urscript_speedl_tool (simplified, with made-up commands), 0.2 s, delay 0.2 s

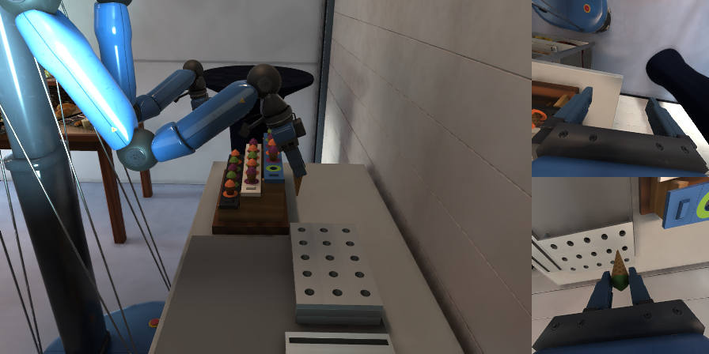R 86 385 847, 39 92 -1, 1 1 100, 31. L -231 490 1450, 15 99 0, 1 -1 100, 94. Base. Camera 638, 1 44 90, 100 -1 0

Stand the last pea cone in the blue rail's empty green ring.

right: speedl(in_tool([0.067, 0.260, -0.076, 0.00, 0.00, 0.00]), a=5)
right: rq_move(174)
left: speedl(in_tool([0.000, 0.000, 0.000, 0.00, 0.00, 0.00]), a=5)
left: rq_move(0)
set_base([0.000, 0.000, 0.00])
